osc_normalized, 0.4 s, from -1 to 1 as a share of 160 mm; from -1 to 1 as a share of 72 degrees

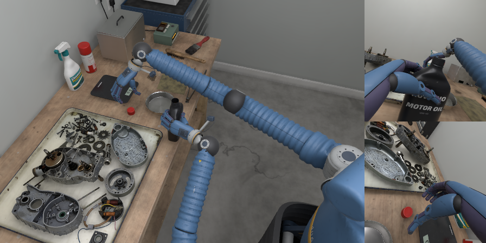R 995 -387 989, 0 1 -100, 65 76 1, 82, tips 15 -7 141, 23 90 142, 6 90 142, -10 91 137. L 737 -328 1018, 46 -82 -34, -88 -37 -29, 56, tips 16 -8 146, 23 -79 142, 6 -78 142, -11 -78 137. Camera 451 463 1978, 20 -61 -77, -95 -31 0

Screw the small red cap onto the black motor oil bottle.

[0.016, 0.010, -0.149, -0.002, -0.002, 0.005, -0.41, 0.000, 0.000, 0.000, 0.000, 0.000, 0.000, 0.000, 0.000, 0.000, 0.000, 0.000, 0.000, 0.000, 0.000, 0.000, 0.000, 0.000, 0.000, 0.30, 0.000, 0.000, 0.000, 0.000, 0.000, 0.000, 0.000, 0.000, 0.000, 0.000, 0.000, 0.000]
